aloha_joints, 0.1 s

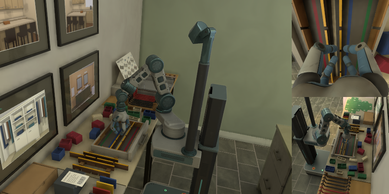R joints 53 -85 13 129 0 37 76, 413 28 853, 0 1 -100, 72 -69 0, 31, tips 0 -25 157, 25 0 157, 0 25 157, -25 0 157. Torso joints 562. Base. Camera -83 1344 1749, 22 -88 -41, -96 -28 7
[0.924, -1.483, 0.233, 2.255, -0.007, 0.649, 1.331, 0.19, 0.000, -0.025, 0.157, 0.025, 0.000, 0.157, 0.000, 0.025, 0.157, -0.025, 0.000, 0.157, 0.562, 0.000, 0.000, 0.000]

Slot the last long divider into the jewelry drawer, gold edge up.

[0.922, -1.483, 0.228, 2.253, -0.007, 0.656, 1.328, 0.18, 0.000, -0.024, 0.157, 0.023, 0.000, 0.157, 0.000, 0.023, 0.157, -0.023, 0.000, 0.157, 0.562, 0.000, 0.000, 0.000]
